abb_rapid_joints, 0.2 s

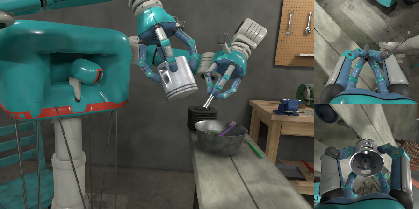R joints 97 25 -59 82 68 -93 114, 550 20 297, 51 7 -86, 67 -66 34, 54, tips 0 -37 122, 37 0 122, 0 30 122, -30 0 122. L joints 62 53 -34 86 -73 86 -92, 521 205 234, 1 -67 -74, -70 -53 47, 7, tips 0 10 122, 10 0 123, 0 -10 123, -10 0 123. Torso joints 609. Camera 888 -312 331, -74 64 -21, 65 76 4
T_ROB_R: MoveAbsJ [96.6,25.0,-59.3,82.1,67.5,-92.9,114.1], vmax, fine, tool0;
T_ROB_R: g_MoveTo 53.8;
T_ROB_R: Set_thumb [0.0,-36.9,122.2];
T_ROB_R: Set_index [36.8,0.0,122.4];
T_ROB_R: Set_middle [0.0,30.3,122.3];
T_ROB_R: Set_ring [-30.3,0.0,122.3];
T_ROB_L: MoveAbsJ [61.7,52.5,-33.7,85.6,-73.0,85.9,-92.1], vmax, fine, tool0;
T_ROB_L: g_MoveTo 6.5;
T_ROB_L: Set_thumb [0.0,10.4,122.2];
T_ROB_L: Set_index [10.2,0.0,122.7];
T_ROB_L: Set_middle [0.0,-9.5,122.8];
T_ROB_L: Set_ring [-9.8,0.0,122.6];
Set_torso [608.7];

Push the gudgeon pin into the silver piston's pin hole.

T_ROB_R: MoveAbsJ [97.0,24.4,-59.5,81.6,67.2,-93.9,115.8], vmax, fine, tool0;
T_ROB_R: g_MoveTo 38.9;
T_ROB_R: Set_thumb [0.0,0.5,103.1];
T_ROB_R: Set_index [-12.2,-8.0,89.4];
T_ROB_R: Set_middle [10.0,-5.7,101.3];
T_ROB_R: Set_ring [5.7,-11.0,102.2];
T_ROB_L: MoveAbsJ [59.1,48.9,-27.0,78.7,-64.8,81.9,-98.1], vmax, fine, tool0;
T_ROB_L: g_MoveTo 0.0;
T_ROB_L: Set_thumb [0.0,-9.8,108.8];
T_ROB_L: Set_index [-18.7,0.0,100.3];
T_ROB_L: Set_middle [0.0,19.8,99.1];
T_ROB_L: Set_ring [19.4,0.0,99.2];
